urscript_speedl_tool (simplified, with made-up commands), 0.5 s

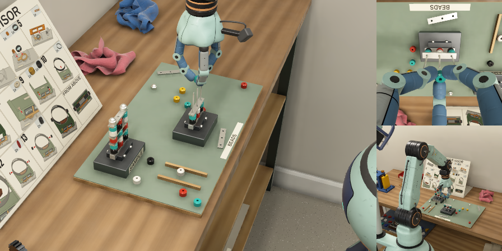R 46 659 996, 2 100 0, -77 1 -64, 9, tips 0 -11 146, 11 6 146, -12 7 146. Base. Camera 815, 2 62 78, 100 -4 0

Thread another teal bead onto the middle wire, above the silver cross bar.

speedl(in_tool([0.001, 0.000, 0.002, 0.00, 0.00, 0.00]), a=5)
rq_move(255)
set_thumb([0.000, 0.000, 0.000])
set_index([-0.002, 0.002, 0.001])
set_middle([0.000, 0.000, 0.000])
set_base([0.000, 0.000, 0.000])
